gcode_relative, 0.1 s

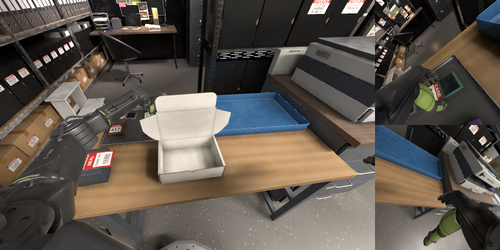R 406 -356 222, 0 0 -100, 100 0 0, 96, tips 15 -12 123, 21 106 124, 4 106 125, -13 107 122, -28 104 102. L 643 447 19, -1 0 -100, -89 -47 1, 53, tips 16 -13 124, 21 -80 126, 4 -81 125, -13 -80 122, -28 -78 109. Base. Head 20 43. Camera 99 29 548, 69 25 -68, 34 -94 0

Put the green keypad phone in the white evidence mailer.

T2 G91 G1 X-0.2 Y0.0 Z4.0 A0.0 B0.0 C0.0 S36.8
